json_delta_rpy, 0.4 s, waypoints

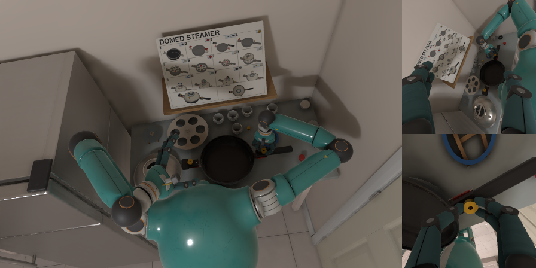R 346 -312 946, -10 2 -99, -39 -92 2, 17, tips 0 -16 146, 12 17 146, -12 18 147. L 103 10 1434, 70 -55 -45, -67 -29 -68, 126, tips 0 75 145, 12 -74 147, -12 -74 147. Base. Camera -279 -93 2178, 53 5 -85, -11 -99 -12

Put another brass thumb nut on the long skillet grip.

{"right": {"position": {"x": -0.2, "y": -2.0, "z": 0.0}, "rotation": {"roll": -0.5, "pitch": -0.2, "yaw": -50.5}, "grip": 0.02, "thumb": {"thumb_x": 0.0, "thumb_y": 15.5, "thumb_z": -6.2}, "index": {"index_x": 0.0, "index_y": -10.2, "index_z": -3.4}, "middle": {"middle_x": 0.0, "middle_y": -13.6, "middle_z": -4.9}}, "left": {"position": {"x": -0.3, "y": -0.3, "z": 0.0}, "rotation": {"roll": -0.1, "pitch": 0.0, "yaw": 0.5}}, "base": {"forward": -0.1, "left": 0.0, "turn_left": 0.0}}
